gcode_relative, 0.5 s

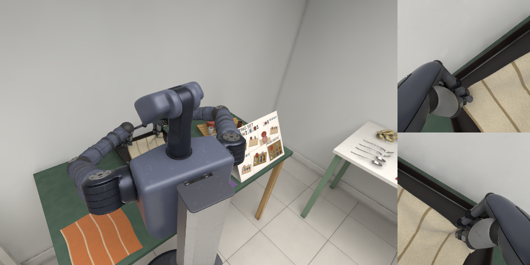R 693 -149 876, -5 21 -98, 98 22 0, 0, tips 15 39 125, 24 48 125, 7 49 125, -10 43 56, -22 42 51. L 666 25 881, 2 -9 -100, -100 -6 -2, 0, tips 11 -48 120, 20 -41 122, 3 -58 124, -12 -47 122, -28 -49 110. Base. Camera -408 223 1760, 68 -43 -59, -49 -87 7

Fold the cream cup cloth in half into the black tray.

T1 G91 G1 X39.6 Y5.4 Z-42.0
T2 G91 G1 X39.7 Y6.3 Z-42.7
